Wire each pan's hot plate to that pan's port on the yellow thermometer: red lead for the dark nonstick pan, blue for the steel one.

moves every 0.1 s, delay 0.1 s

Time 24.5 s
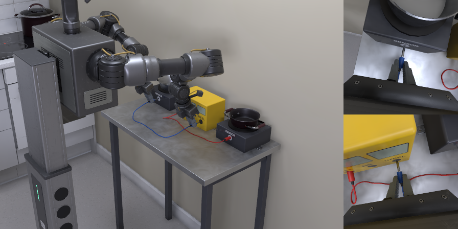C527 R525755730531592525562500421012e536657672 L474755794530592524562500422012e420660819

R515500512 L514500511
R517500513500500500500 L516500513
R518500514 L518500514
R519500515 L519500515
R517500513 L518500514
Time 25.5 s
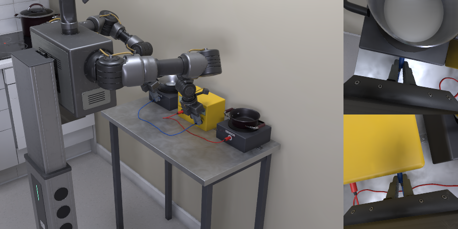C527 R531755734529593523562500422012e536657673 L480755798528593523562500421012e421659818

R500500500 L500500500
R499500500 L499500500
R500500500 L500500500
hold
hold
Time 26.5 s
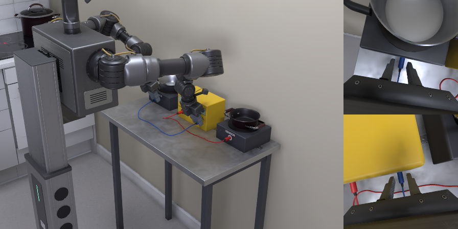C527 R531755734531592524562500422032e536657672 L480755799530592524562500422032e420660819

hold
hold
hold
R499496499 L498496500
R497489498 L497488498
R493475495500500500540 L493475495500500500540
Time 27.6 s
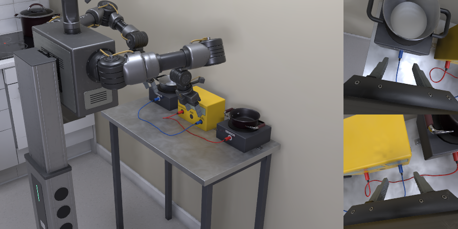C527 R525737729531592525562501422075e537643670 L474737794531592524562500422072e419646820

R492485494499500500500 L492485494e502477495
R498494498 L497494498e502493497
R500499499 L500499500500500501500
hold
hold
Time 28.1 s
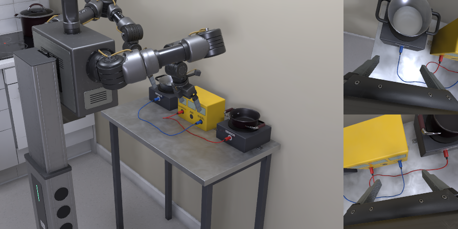C527 R522729726531592524562500422110e536636670 L470729791531592524562500422110e420636818

hold
hold
hold
hold
hold
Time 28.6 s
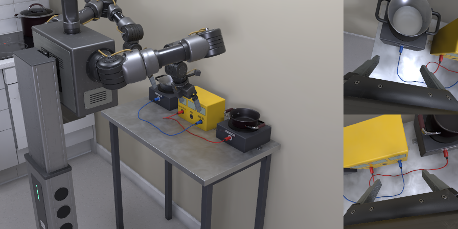C527 R521729726531592524562500422110e536636670 L470729791531592524562500422110e420636818

hold
hold
hold
hold
hold
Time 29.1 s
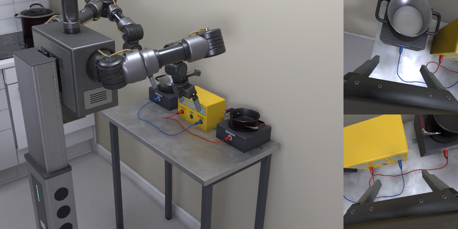C527 R521729726531592524562500422110e536636670 L470729791531592524562500422110e420636818

done
